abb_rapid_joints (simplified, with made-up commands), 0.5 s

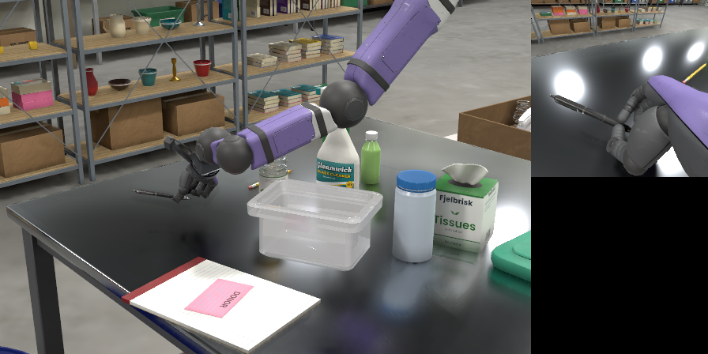R joints -73 36 45 81 -43 58, 382 448 46, 39 35 -85, 62 -78 -3, 0, tips 18 38 104, 19 55 104, 6 33 77, -8 29 70, -18 31 62. Torso joints 556. Base. Camera -1007 1379 705, 71 -61 -34, -66 -76 -1
MoveAbsJ [-73.1,36.2,45.5,80.8,-43.5,58.4], v10, fine, tool0;
g_MoveTo 0.0;
Set_thumb [17.8,37.5,103.8];
Set_index [19.3,55.2,103.5];
Set_middle [6.4,33.0,77.2];
Set_ring [-8.1,29.3,70.0];
Set_little [-17.6,31.2,62.4];
Set_torso [555.9];
Set_base [0.0,0.0,0.0];

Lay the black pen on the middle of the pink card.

MoveAbsJ [-85.0,32.7,55.6,79.3,-38.9,67.2], v300, fine, tool0;
Set_thumb [17.8,38.8,102.5];
Set_index [19.4,53.2,102.3];
Set_middle [6.3,32.8,77.4];
Set_ring [-8.4,29.2,68.6];
Set_little [-16.3,30.7,62.6];
